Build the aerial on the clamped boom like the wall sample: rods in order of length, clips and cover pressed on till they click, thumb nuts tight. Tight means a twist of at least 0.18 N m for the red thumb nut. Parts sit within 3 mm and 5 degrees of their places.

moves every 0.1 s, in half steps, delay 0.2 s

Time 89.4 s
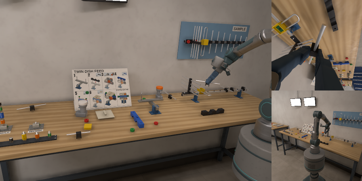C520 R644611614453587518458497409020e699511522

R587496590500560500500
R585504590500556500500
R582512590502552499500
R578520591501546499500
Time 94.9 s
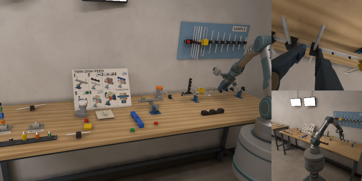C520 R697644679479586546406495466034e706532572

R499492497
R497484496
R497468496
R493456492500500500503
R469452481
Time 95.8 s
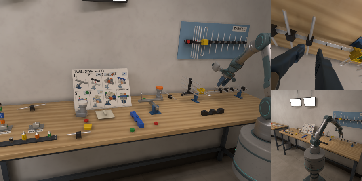C520 R690633676479586546406495466037e703527565

R405456467
R404456472
R403458476
R401456479
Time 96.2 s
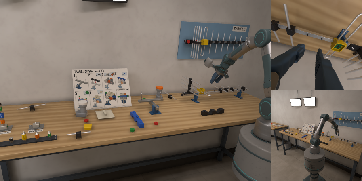C520 R670624668479586546406496466037e696522556

R398458484
R397460491
R398462498
R397466504
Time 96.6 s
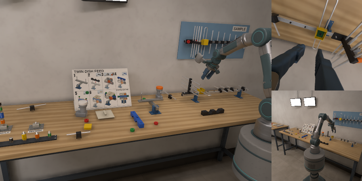C520 R648616664480586546406496466037e689521552

R397468509
R397476513500498500500
R396484519
R396496524503498499500
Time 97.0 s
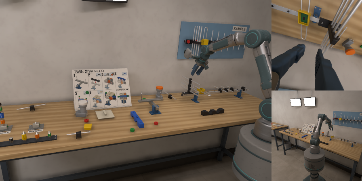C520 R626609666480587546406496466037e680524555

R401510524
R406532520503498499500
R416554514
R433574503503498499500
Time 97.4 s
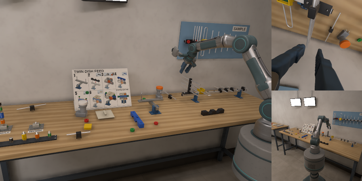C520 R603608671481587546406498465037e667534563

R449586491
R464592478
R476594470503500499500
R485582468
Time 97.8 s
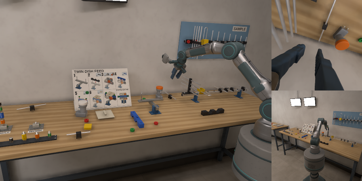C520 R588624673482587546407499464037e656545569

R492568471
R498546478
R500530483
R500514489
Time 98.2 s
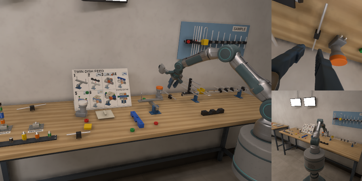C520 R584642667483586547407500465037e652548569

hold
hold
hold
hold
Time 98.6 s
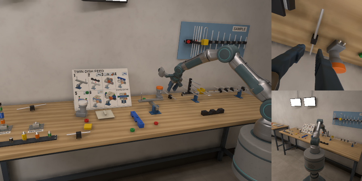C520 R583647665482586547407500464037e651549569

R503498499
R504498500
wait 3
R504514501
R506532502
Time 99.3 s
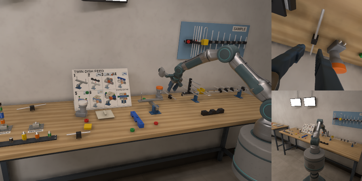C520 R584647665482586547407500464037e651549569

R506542502
R502536501500500500500
R503530499
R503524499
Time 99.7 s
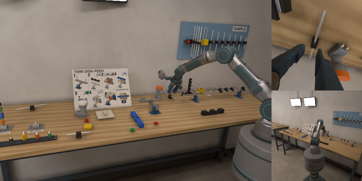C520 R584653665482586547407500464037e650551571

R504516500
R506508500
R504502500
hold
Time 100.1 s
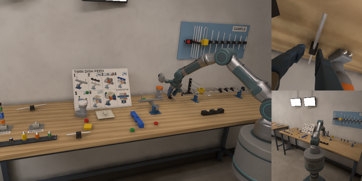C520 R585659666482587547407500465037e649554572

R501498498500500500479
hold
hold
hold
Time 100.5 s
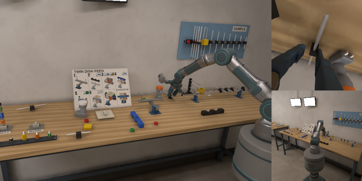C520 R585660666483587547407500465037e649554573

hold
hold
R501496498500500500494
hold
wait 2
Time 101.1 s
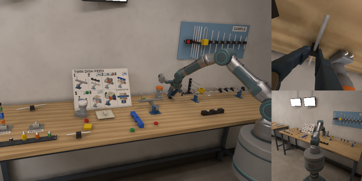C520 R585660666483587547407500464021e649554573

R503478497500500500490
R503456497
R510430495
R517416494
R526406493
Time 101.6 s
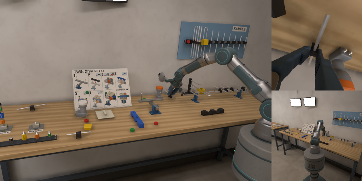C520 R585656666483587547407500464020e650552572

R531402493
R535400492
R540400492
R548404493
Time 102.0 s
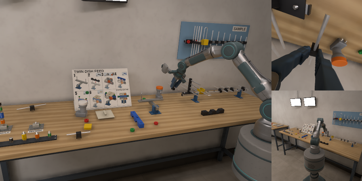C520 R590636665482587547407500464020e656542566

R557410492500500500500
R566418492
R576428494
R586444496
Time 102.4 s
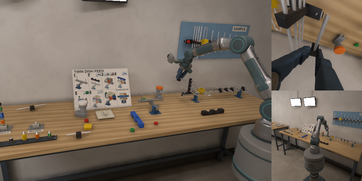C520 R600616663482587547407500464020e666532559

R596462498500502500500
R600486500
R601506503
R597528506
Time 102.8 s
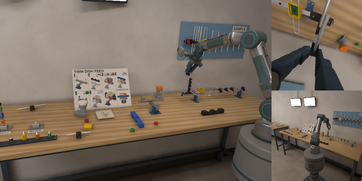C520 R618604662482586547407499465020e677524553

R593542506
R586554506500502500500
R581562508
R577568509
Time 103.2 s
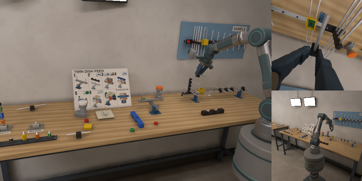C520 R639609664481586547406499465020e686521551

R570570510500500500500
R557564509
R543554506
R530538502
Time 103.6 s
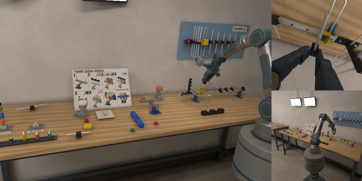C520 R656624666481586547406498465020e690522555

R521524503
R511512500
hold
R500496496
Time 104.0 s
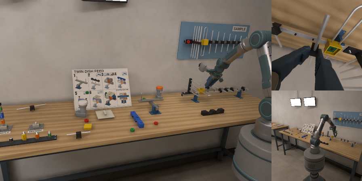C520 R663634668481586547406498465020e692525560

hold
hold
hold
hold
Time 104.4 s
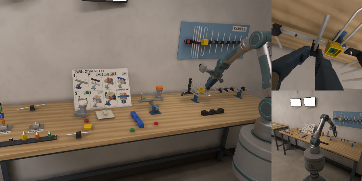C520 R664635668481586547406498465020e692525560

R497496497
hold
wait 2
R510514498500502500500
R520528500499502502500
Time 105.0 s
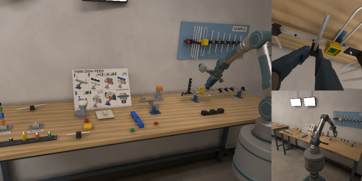C520 R663635668481586547406498465020e692525560

R515528500
R505516498
R499512497
R499514497
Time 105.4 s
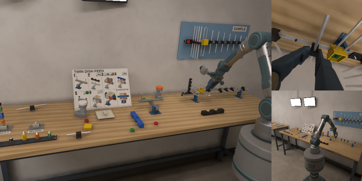C520 R666640668481586546406497466020e693526563

R501514498
R502512496
R500506496
hold
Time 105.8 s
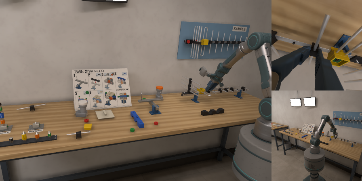C520 R666644668481586546406497466020e692528565

hold
R500508496
R500516496
R500524496
R502528496
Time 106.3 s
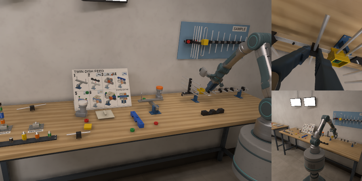C520 R666644668481586547406498466020e692528565

R502530496
R502528496
R500518496
R500506496
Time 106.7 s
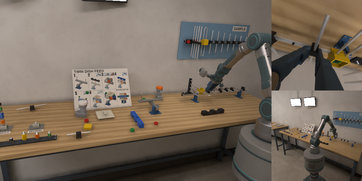C520 R666644668481586548406498466020e692528566

R500498496
R502494496
hold
R502492496
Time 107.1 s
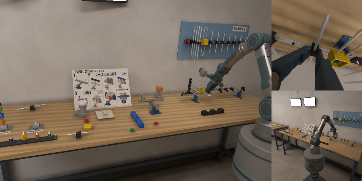C520 R666644668481586547406498466020e692528565

hold
hold
R502492496500500500513
hold
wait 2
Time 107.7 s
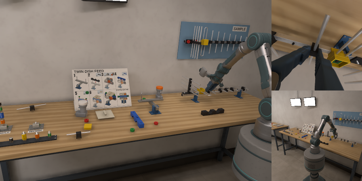C520 R666644668481587546406498466021e692528565

hold
hold
R499492497
R497486497
R497470492
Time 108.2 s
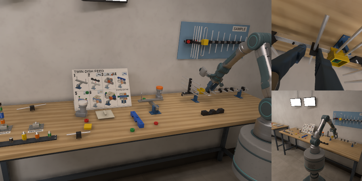C520 R666644668481587546406497466034e692528565

R497458483500500500503
R492460453
R487468422
R478472403500498500500
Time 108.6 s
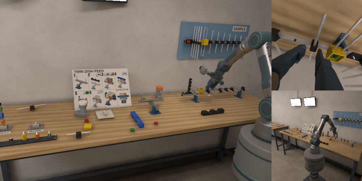C520 R665638667481587546406498466034e693525561

R471476393500494500500
R462480393500488500500
R456484394498482499500
R448486397498478499500
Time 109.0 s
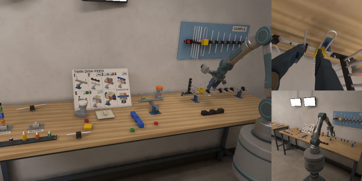C520 R661632647480586547407498464037e693518545

R443490398498476499500
R437494400497472501500
R434496401499470502500
R430498405500470500500
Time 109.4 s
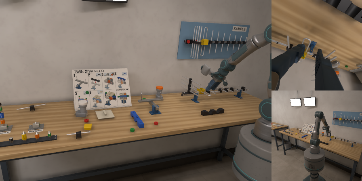C520 R650630625474586543413499451037e695513530

R427498405498468499500
R424500407497466500500
R421502409499466501500
R418504412499466501500
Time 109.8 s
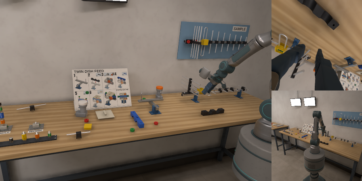C520 R635630605466587537426500433037e696511521

R415504414498466501500
R414506417498468501500
R412506419498470501500
R408506424498472501500
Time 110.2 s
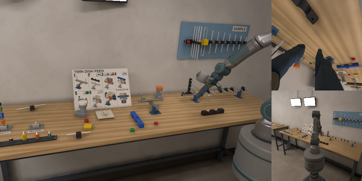C520 R618631587458587528444500417037e694511518

R406508426498474501500
R405508431498478501500
R403510433499480503500
R398510441499486503500
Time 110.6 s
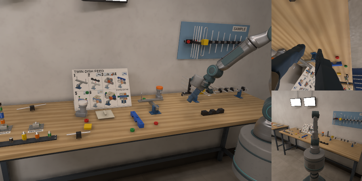C520 R599633571454587519462500407037e687512520

R398510448498492501500
R408506462
R423504476
R443502489
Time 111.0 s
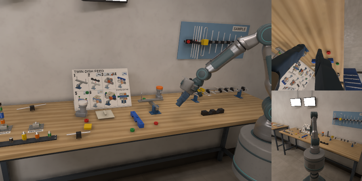C520 R578636559453587514472500404037e673516522

R462500498
R481498499
hold
R502496499
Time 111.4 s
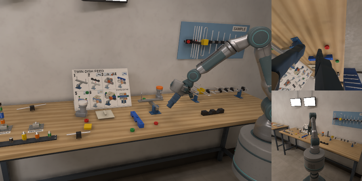C520 R564638556453587513472499404037e664520523

R502496501500500502500
hold
hold
hold
